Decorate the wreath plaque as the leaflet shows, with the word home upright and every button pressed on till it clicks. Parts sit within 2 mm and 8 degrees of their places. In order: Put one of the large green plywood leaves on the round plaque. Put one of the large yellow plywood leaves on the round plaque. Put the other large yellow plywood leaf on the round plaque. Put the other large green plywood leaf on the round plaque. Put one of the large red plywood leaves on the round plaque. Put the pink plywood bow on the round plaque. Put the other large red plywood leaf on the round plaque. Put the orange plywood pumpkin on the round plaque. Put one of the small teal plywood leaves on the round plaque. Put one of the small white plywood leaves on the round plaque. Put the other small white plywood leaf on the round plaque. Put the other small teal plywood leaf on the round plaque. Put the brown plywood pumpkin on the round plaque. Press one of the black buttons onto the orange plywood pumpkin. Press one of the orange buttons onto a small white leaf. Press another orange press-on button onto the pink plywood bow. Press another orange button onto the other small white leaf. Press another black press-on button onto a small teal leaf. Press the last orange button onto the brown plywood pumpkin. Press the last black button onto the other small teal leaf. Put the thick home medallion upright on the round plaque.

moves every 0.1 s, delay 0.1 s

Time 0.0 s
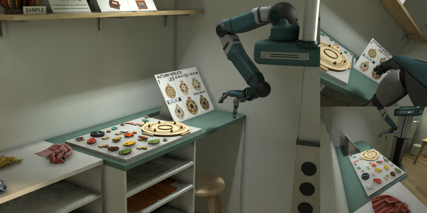C514 R579630770469588537450452573096t515488623i521606624m504606625e575534783

hold
R492497504498498499500
R479493510495496497500
R466493516494493495500
R457496518495491493500
R450497520496488491500
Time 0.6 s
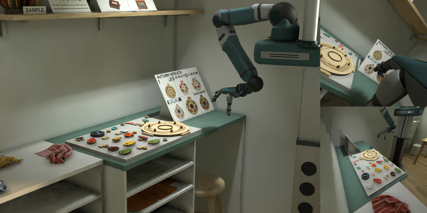C514 R572628774471591531445458572096t515488623i521606624m504606625e571522781

R444496520497486489500
R438493519498485487500
R432488518498484487500
R428481515499483486500
R425474512499482486500
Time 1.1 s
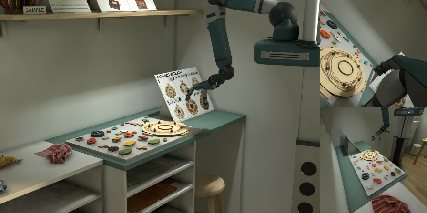C514 R538625784486597521420476555096t515488623i521606624m504606625e562495770

R426465507499482485500
R428457503499483485500
R432449499499484486500
R438443496498485486500
R447438494498486486500
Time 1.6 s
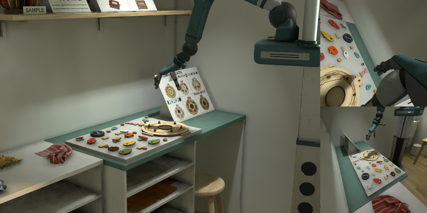C514 R502604786505598519404500527096t515488623i521606624m504606625e561474754

R455434492498488487500
R464434492497490487500
R473435493496491487500
R482439495496493488500
R489443497496496489500
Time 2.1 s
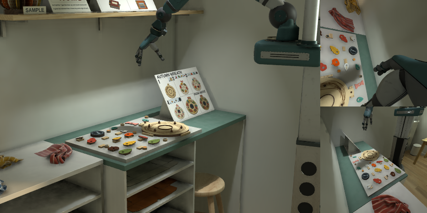C514 R483569783524595518403524507096t515488623i521606624m504606625e564463745

R496450499496498490500
R500457500496499491500
R502471501497500494500
R501487501
hold
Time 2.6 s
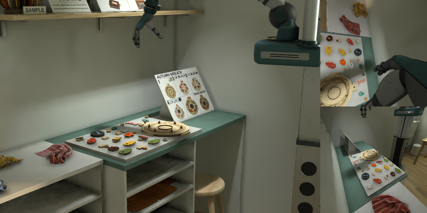C514 R482548782537592514407537502096t515488623i521606624m504606625e565460743

hold
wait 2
R500501500
R500504500e500504500
R500509500e500510500
R500516500e500516500
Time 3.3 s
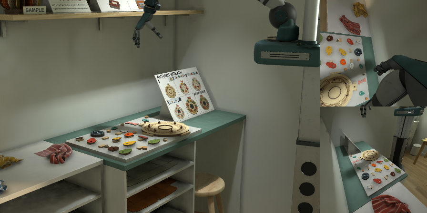C514 R482548782537592513407537502096t515488623i521606624m504606625e565461743

R500521500e499520500
R500526500e499523501
R501527500e499524501
R501524500e500523500
R500523500e500523500
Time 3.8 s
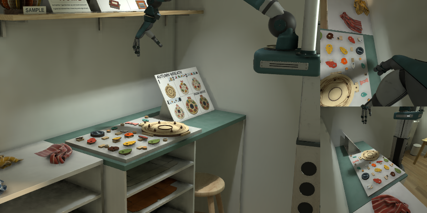C514 R482558782537592513407538502096t515488623i521606624m504606625e565472743

R500522500e499523500
R500522500e499523500
R500521500e500522500
R500522500e500522500
R500521500e500522500
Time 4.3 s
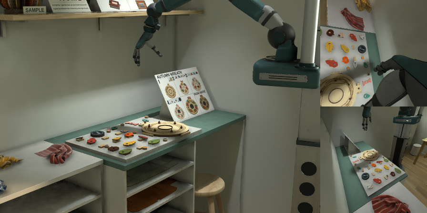C514 R482572782538592513407538502096t515488623i521606624m504606625e565483743

R500523500e499523500
R500523500e500523500
R500523500e500523500
R500522500e500523500
R500519500e500522500
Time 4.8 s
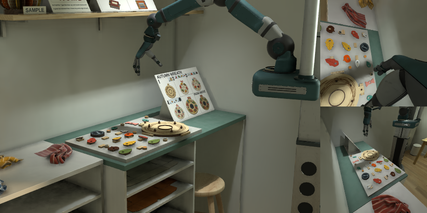C514 R482584782537592513407538502096t515488623i521606624m504606625e565495743

R501514500e501519499
R501507500
hold
hold
hold
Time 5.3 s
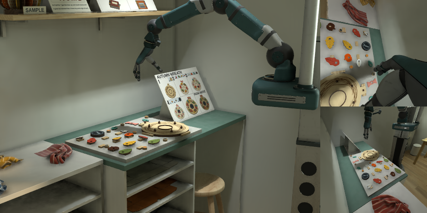C514 R482589782537592513407537502096t515488623i521606624m504606625e566502743

hold
hold
Rm500498500
Ri498500500m500481499
Ri496500500m500456485
Ri495500500m501445462
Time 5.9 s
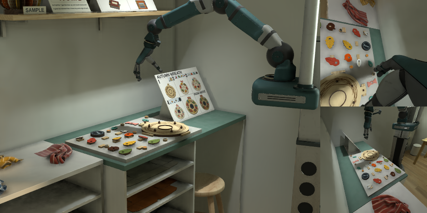C514 R482590782537592513407538502096t515488623i520606624m504593625e565502743

Rm502460457
Ri498500500m502483470
Rm501496488
Rm500499494
Rt500501500i500499500m500500495
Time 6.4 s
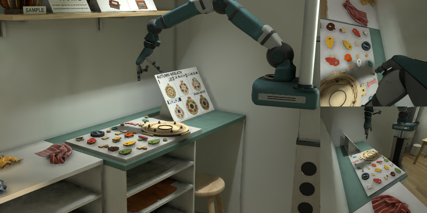C514 R482590782537592513407537502072t515488623i516605624m506543579e565502743

R500504497500501501500t500512501i500489501
R501509493500503502500t500514501i500487501
R502519485499508505500t500514501i500485501
R504531476498513508500t500513500i500488500
R505539469497516511500t500505500i500494500
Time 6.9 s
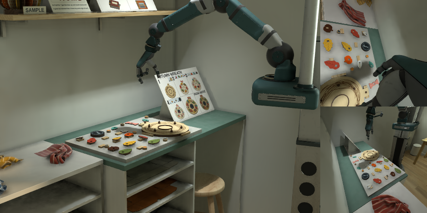C514 R482595778534594509406533509048t515503624i516589625m506543574e566501742

R506542466496517512500t500514500i500487500m500500497
R506542466495517513500t500505500i500495500m500500499
R506543466494517513500t501515499i501486499m500500498
R506544465493516513500t500497500i500505500m500500502
R506545465492515514500
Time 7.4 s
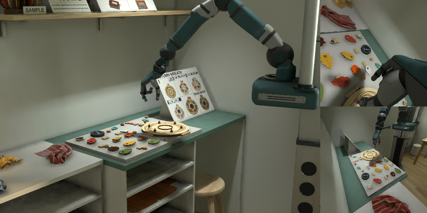C514 R485615762515599495407516533029t515516624i516576625m506543572e566499737

R506545465491515514500i499508500
R506544466490514514500
R506544466490513513500
R506543467489512513500
R505535473490510511500
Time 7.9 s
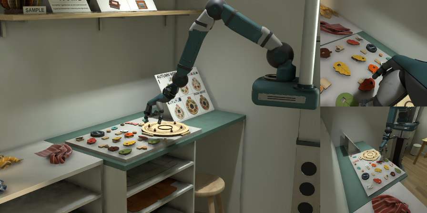C514 R487641742486596476418502557036t515511625i515582625m506543574e557509733

R504524481493506508500
R502513490496503504500
hold
hold
R500500500
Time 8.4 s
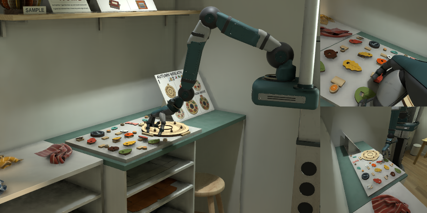C514 R488650735475592469423500564037t515511625i515582625m506543574e551518731

hold
R500506500
R499515500
R499522500
R499524500
R499519500
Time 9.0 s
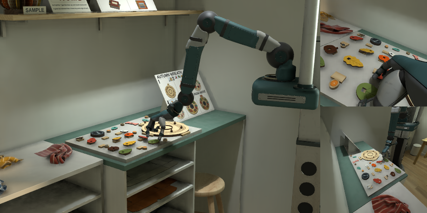C514 R488656735475592469423500563037t515511625i515582625m506543574e548523731

R500512500
R500505501
R501502501
hold
hold
Rt500502500i500499500
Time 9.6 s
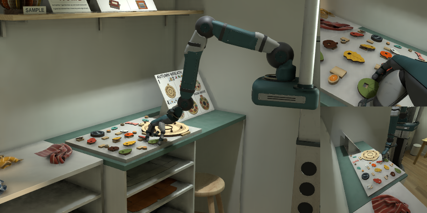C514 R488661735475592469423500563037t515511625i515582625m506543574e546528731

Rt500506500i500495500
hold
Ri500495500
Rt500504500i500495500
Rt500504500i500495500
Rt500500499i500499500
Rt500503499i500497499m500500498
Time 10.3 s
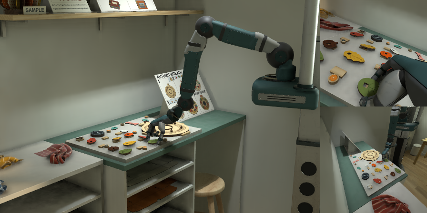C514 R488661735475592469423500563027t515517625i515576625m506543574e546528731

Rm500500497
R500499500t500504500i500496500m500500497
R500497500t500504500m500500497
R500493500m500500497
R500490500
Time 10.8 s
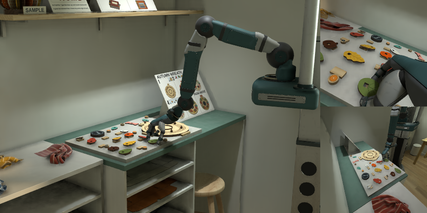C514 R488660735475592469423500563027t515518624i515575625m506543571e546528731

R500487500
R500487500
R500491500
hold
hold
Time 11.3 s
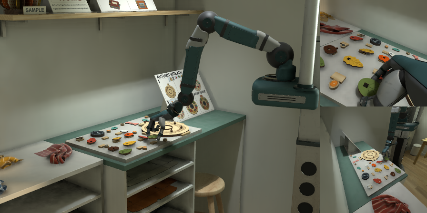C514 R488655735475592469423500563027t515518624i515575625m506543569e548523731

R500499501
R500493503500501500500
R501489509500502500500
R504490526500505500500
R507496542500509500500
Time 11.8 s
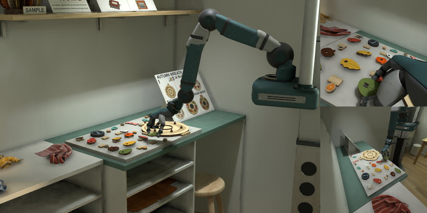C514 R488652738474592469424500565027t515518624i515575625m506543569e550521732

R508499552500511500500
R508500556500511500500
R508500557500511500500
R509500557500511500500
R509500558501511500500
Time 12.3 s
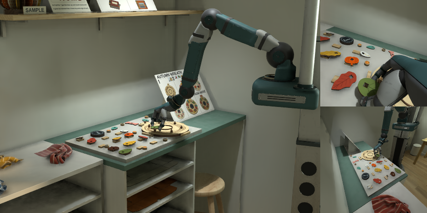C514 R491651765469592475438501578027t515518624i515575625m506543569e554520745

R509500558501510500500
R509499558501510500500
R509499558500510500500
R509500558500510500500
R509501557500509500500
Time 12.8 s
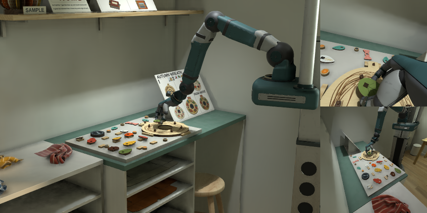C514 R494651794465592481453501588027t515518624i515575625m506543569e559523758

R508504549501507500500
R507507538501505500500
R504508522500503500500
R502507508
R501504502
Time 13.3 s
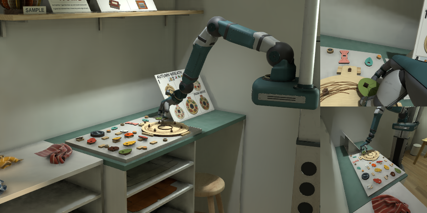C514 R496654813463592484462501593027t515518624i515575625m506543569e563530768

hold
hold
R501500500
hold
R501501500
R501502500
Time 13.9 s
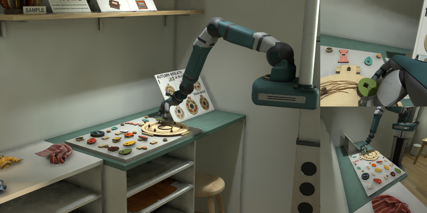C514 R497655813463592485463500593027t515518624i515575625m506543569e563531768

R501503500
R501504500
R501504500
R501504500
R500503500500500500500
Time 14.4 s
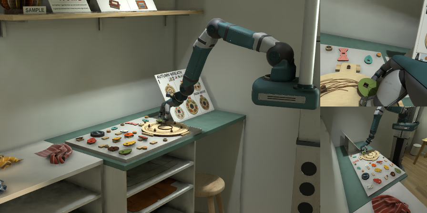C514 R497656813463592485463500593027t515518624i515575625m506543569e563532768

hold
R500501500
R500502500
R500503500
R500503500
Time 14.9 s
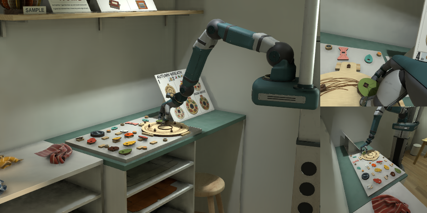C514 R497657813463592485463500593027t515518624i515575625m506543569e562533769

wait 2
Rt499502500i500498500
Rt500501500i499500500
Rt500498500i500502500
Rt500496500i500505500
Rt500493500i500508500m500500501
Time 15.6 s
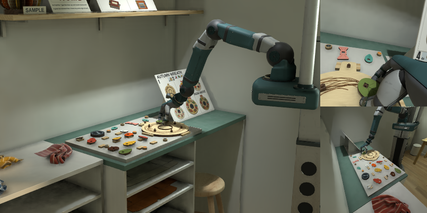C514 R497658813463592485463500593027t515517625i515575625m506543569e562533769

Rt500493500i500509500m500500503
Rt500494500m500500504
Rt500496500i501505500m500500504
Ri500501500
Ri500498500
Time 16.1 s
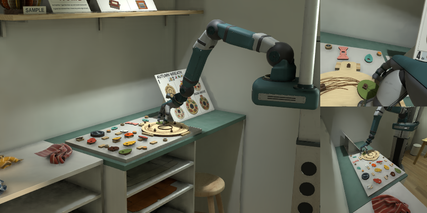C514 R497658813463592485463500593040t516510625i515585625m506543573e562534769

hold
Rt499499500i500498500
hold
R500497499t499500499
R499489498501499500500
R494485487501497500500t500504500i501495500
R486486469500495501500t501513500i501487499m500500498
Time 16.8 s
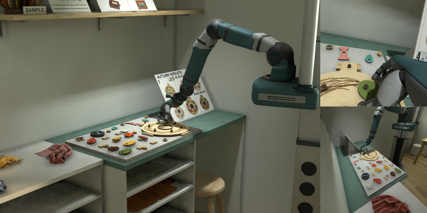C514 R497656813464592485462500593040t515509624i515583625m506543574e563532768

R479491455499493501500t500501501i500501500m500500501
R475495448499491501500m500500501
R475498445499491501500
R475498444499490502500t500498500
R474498444499490502500
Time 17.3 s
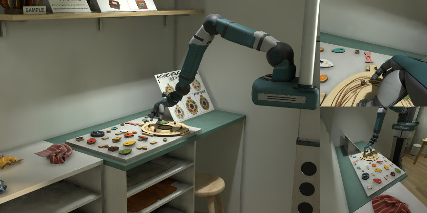C514 R488652791464591479450500587037t515511625i515582625m506543574e557527757

R474498444499490501500
R474498444499490501500
R474498444499490501500
R474498443498491502500
R474498443498491502500
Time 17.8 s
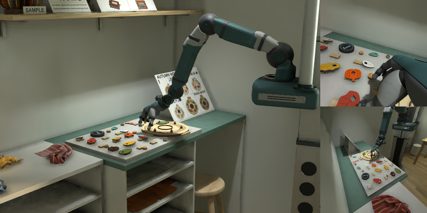C514 R475651762467590472436500577037t515511625i515583625m506543574e550526743

R474498445499491501500
R475498447499491501500
R480498455499493501500
R486499467499495501500
R492499481499497501500
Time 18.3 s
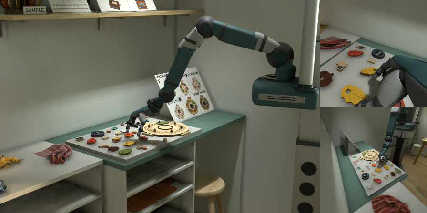C514 R464650735470589465425500566037t515511625i515583625m506543574e546528729

R497499491
R499499497
hold
hold
R500510500t500502500i500498500
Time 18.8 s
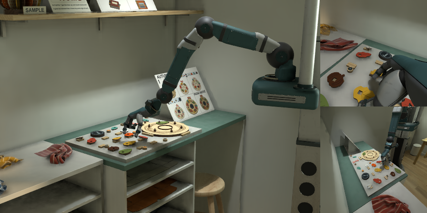C514 R461650730470588464423500564037t515511625i515583625m506543574e545529727

R499520501t500511499i500490499m500500498
R499524501t500503500i500497500m500501500
R500522501t501512499i501488499m500500498
R500516501t500498500i500502500m500500501
R500509501
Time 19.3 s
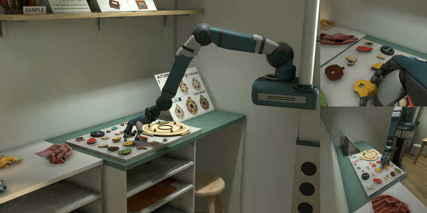C514 R461659730470588464423500564023t516520624i516573625m506544573e543536727

R500504500
hold
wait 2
Rt500505500i500495500
hold
Rt500505500
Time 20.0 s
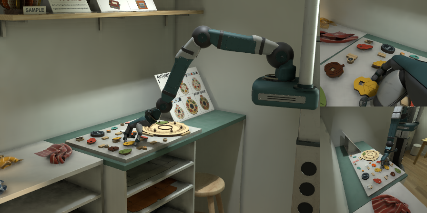C514 R461661730470588464423500564029t515516624i515577625m506544574e543538727

R500500501t500504500i500496500
Rt500504500i500496500
Rt500504500
Rt499500500i500501500
Rt499504499i500497500m500500499
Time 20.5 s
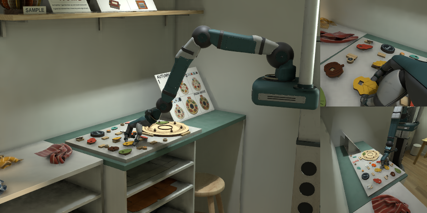C514 R461661730470588464423500564021t516522625i515572625m506544574e543538727

R500500500m500500497
Rt500504499i500496499
Ri500495499m500500497
Rm500500497
hold
